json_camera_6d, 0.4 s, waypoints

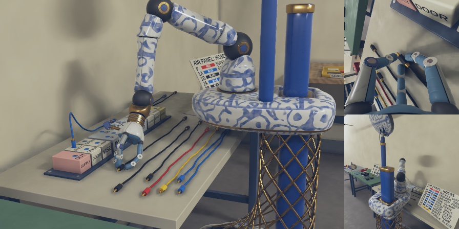R -166 164 1309, -24 87 -44, 29 49 82, 21, tips 0 -19 147, 17 7 146, -16 8 146. Base. Camera 530, -3 -96 -27
{"arm": {"position": [-0.166, 0.164, 1.309], "rotation": [-0.925, -0.071, 0.374, 0.293, 0.494, 0.819], "gripper": 0.021, "thumb": [0.000, -0.019, 0.147], "index": [0.017, 0.007, 0.146], "middle": [-0.016, 0.008, 0.146]}, "base": [0.000, 0.000, 0.000]}

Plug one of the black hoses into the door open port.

{"arm": {"position": [-0.165, 0.169, 1.311], "rotation": [-0.924, -0.072, 0.375, 0.295, 0.492, 0.819], "gripper": 0.018, "thumb": [0.000, -0.015, 0.147], "index": [0.014, 0.009, 0.147], "middle": [-0.014, 0.009, 0.147]}, "base": [0.000, 0.000, 0.000]}
